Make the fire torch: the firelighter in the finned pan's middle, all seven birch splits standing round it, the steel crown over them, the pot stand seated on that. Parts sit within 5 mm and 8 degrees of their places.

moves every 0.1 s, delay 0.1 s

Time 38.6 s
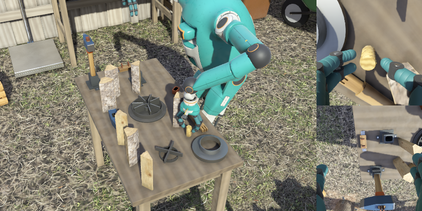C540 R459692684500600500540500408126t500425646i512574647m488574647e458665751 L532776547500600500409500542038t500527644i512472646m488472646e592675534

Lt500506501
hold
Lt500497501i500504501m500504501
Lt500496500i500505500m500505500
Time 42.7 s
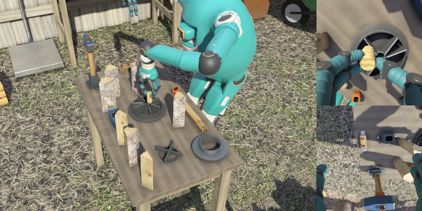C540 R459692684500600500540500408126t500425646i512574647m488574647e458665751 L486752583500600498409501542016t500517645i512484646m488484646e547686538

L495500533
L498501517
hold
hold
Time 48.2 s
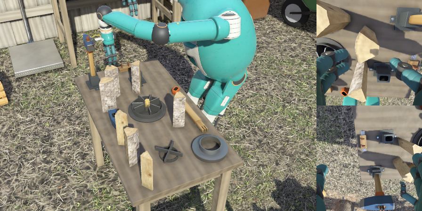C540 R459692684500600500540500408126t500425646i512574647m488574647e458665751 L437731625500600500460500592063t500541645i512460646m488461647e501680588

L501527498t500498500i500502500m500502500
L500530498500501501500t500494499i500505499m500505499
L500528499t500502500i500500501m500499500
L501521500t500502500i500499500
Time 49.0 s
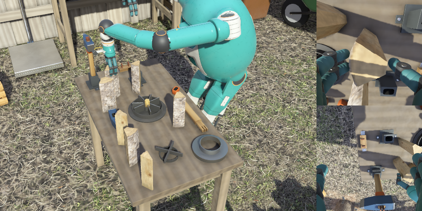C540 R459692684500600500540500408126t500425646i512574647m488574647e458665751 L437748625499600500461500592059t500539645i512462647m488463647e501689586

Lt500495500i500505500m500505500
hold
Lt500495500i500505500
Lt500495500i500505500m500505500
Lt500495500i500505500m500505500
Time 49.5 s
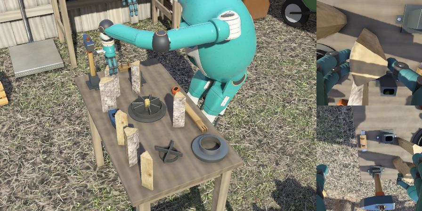C540 R459692684500600500540500408126t500425646i512574647m488574647e458665751 L437748624499600500461500592050t500534645i512467647m488467647e502689586

Lt500495500i500505500m500505500
Lt500499500i500501500m500501500
Lt500486497i500511498m500510498
Lt500473490i500521494m500521494
Lt500464484i500529490m500529490
L500494500
L500482500t500465485i500530490m500529490
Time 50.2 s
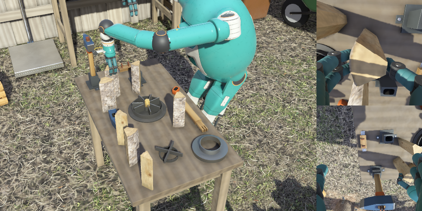C540 R459692684500600500540500408126t500425646i512574647m488574647e458665751 L437748624499600500461500592043t500529645i512469647m488470647e502689586

L499471500m500530490
L500465500
L500472500
L500486500
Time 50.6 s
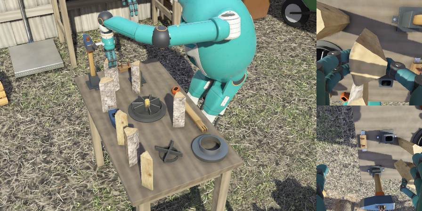C540 R459692684500600500540500408126t500425646i512574647m488574647e458665751 L437736624499600500461500592042t500529645i512469647m488470647e501683586

L500497500
hold
hold
L511494496500496500500
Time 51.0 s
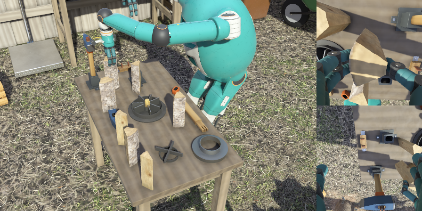C540 R459692684500600500540500408126t500425646i512574647m488574647e458665751 L437734624499600500461500592042t500529645i512469647m488470647e501681586

L523489490500492500500
L538484482500485499500
L549482477500478499500
L555484476500472499500
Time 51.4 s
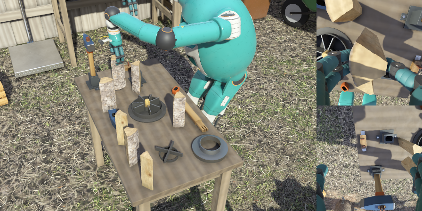C540 R459692684500600500540500408126t500425646i512574647m488574647e458665751 L449729619500600500446500584042t500529645i512469647m488470647e506679576

L556488476500467499500
L555494476500463498500
L553498476500462498500e538492464
L552503477499465499500
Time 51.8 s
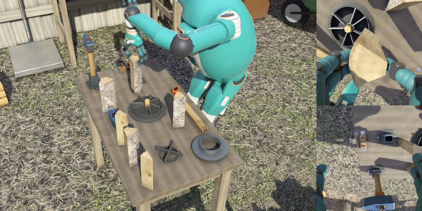C540 R459692684500600500540500408126t500425646i512574647m488574647e458665751 L473725608500600500412500548042t500529645i512469647m488470647e521677556

L550506478499470499500
L547508480500476499500
L544510481500480498500
L536508484500485499500
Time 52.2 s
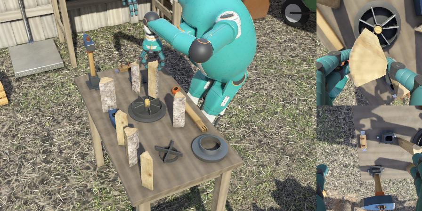C540 R459692684500600500540500408126t500425646i512574647m488574647e458665751 L494728599501600499400501509042t500529645i512469647m488470647e539675543

L527506488500490499500
L515504494
hold
hold
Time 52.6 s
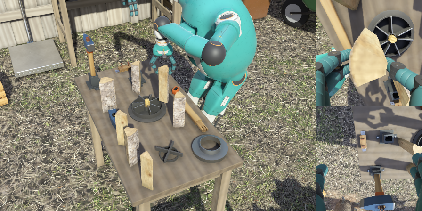C540 R459692684500600500540500408126t500425646i512574647m488574647e458665751 L504731595502600499400502496042t500529645i512469647m488470647e550674538

hold
L493502501499500500500
L487505501
L485509501
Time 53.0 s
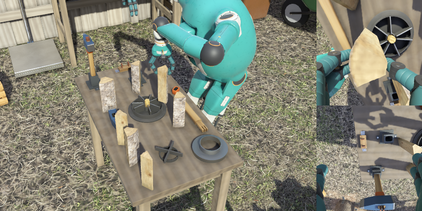C540 R459692684500600500540500408126t500425646i512574647m488574647e458665751 L502732595502600499400502496042t500529645i512469647m488470647e549675538

L487512500
L489512499
L490510499
L492508500
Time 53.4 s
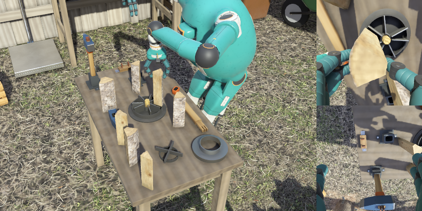C540 R459692684500600500540500408126t500425646i512574647m488574647e458665751 L496737595503600498400502496042t500529645i512469647m488470647e545678540

L494506500
L497508500
L499510500
L501512500
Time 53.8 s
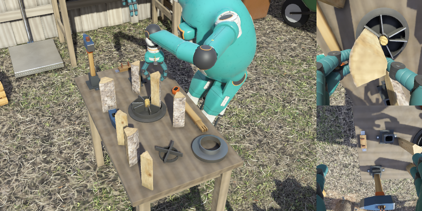C540 R459692684500600500540500408126t500425646i512574647m488574647e458665751 L494741595502600498400502496042t500529645i512469647m488470647e543680540

L501512500
L500511500
L500508500e499501501
L500504500
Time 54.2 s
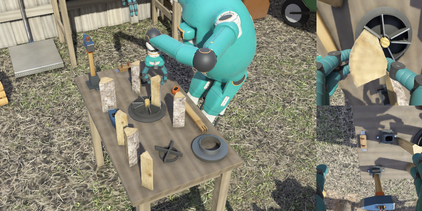C540 R459692684500600500540500408126t500425646i512574647m488574647e458665751 L494746595502600498400502496042t500529645i512469647m488470647e543683540

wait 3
L500502500t500482494i500516496m500516496
Lt500501500i500501500m500501500
Lt500502500i500499500m500499500
Lt500502500i500497500m500497500
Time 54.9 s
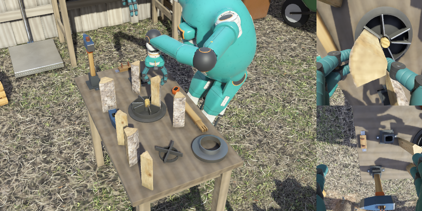C540 R459692684500600500540500408126t500425646i512574647m488574647e458665751 L494746595502600498400502496044t500530645i512469647m488470647e543683540

Lt500503500i500496500m500496500
L499500500t500508500i500492500m500492500
Lt500509501i500492500m500492500
Lt500506501i500495500m500495500
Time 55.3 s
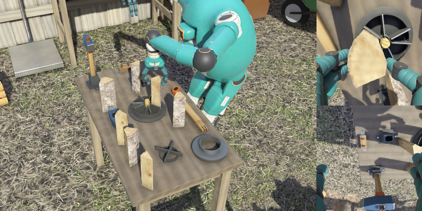C540 R459692684500600500540500408126t500425646i512574647m488574647e458665751 L494747595502600498400502496052t500534645i512464647m488466647e543683540

Li500499500
Lt500501500
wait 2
L500494500
L501482499500501500500
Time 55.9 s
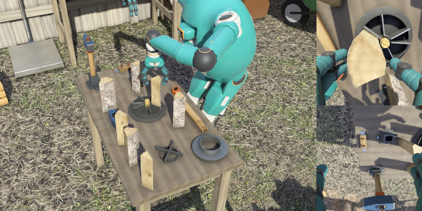C540 R459692684500600500540500408126t500425646i512574647m488574647e458665751 L494747595502600498400502496063t500541646i512460647m488461647e543683540

L502472490500509500500
L505466475500523500500
L510472464501535500500
L515486459502543499500
